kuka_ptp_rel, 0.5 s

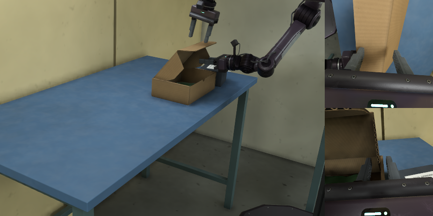R joints 17 19 -82 61 66 -12 49, 543 -125 126, 99 -1 -10, 0 -100 1, 30. L joints 86 8 -103 77 -72 -11 69, 527 -12 252, 18 0 -98, 98 -1 18, 62. Torso joints 927. Base. Camera -131 1461 560, 45 -81 -37, -86 -50 5

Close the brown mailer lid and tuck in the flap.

R: PTP_REL {A1 0.42, A2 -0.58, A3 0.66, A4 -1.05, A5 -0.97, A6 0.29, A7 0.87}
R: GRIP(0.2)
